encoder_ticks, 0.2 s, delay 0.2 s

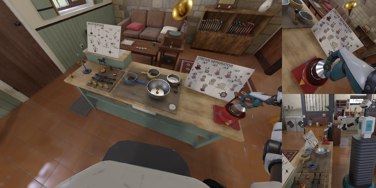R joints 38 49 56 60 -71 -38, 512 -606 193, 1 0 -100, 98 18 1, 24, tips 15 28 125, 24 66 125, 6 67 125, -10 43 56, -22 42 51. Torso joints 397. Base. Camera 72 6 733, 61 11 -79, 17 -99 -1
2478,2609,2681,2733,1237,1619,24,15,28,125,24,66,125,6,67,125,-10,43,56,-22,42,51,397,0,0,2048

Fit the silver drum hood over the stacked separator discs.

2473,2604,2670,2733,1249,1609,9,17,44,120,23,57,123,6,60,122,-10,43,56,-22,42,51,397,0,0,2048
